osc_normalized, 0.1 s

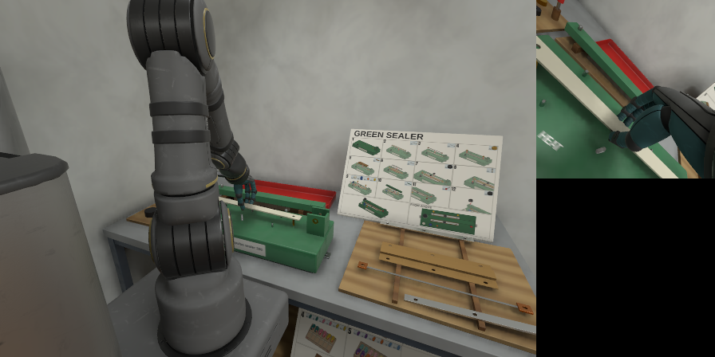R 414 132 100, 3 2 -100, 100 0 3, 17, tips 13 23 105, 18 52 105, 4 53 105. Base. Camera -193 -249 437, 84 42 -34, 44 -90 -3

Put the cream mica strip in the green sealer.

[0.001, 0.000, -0.008, 0.000, 0.000, 0.000, 0.94, 0.000, 0.000, 0.000, 0.000, 0.000, 0.000, 0.000, 0.000, 0.000, 0.000, 0.000, 0.000]
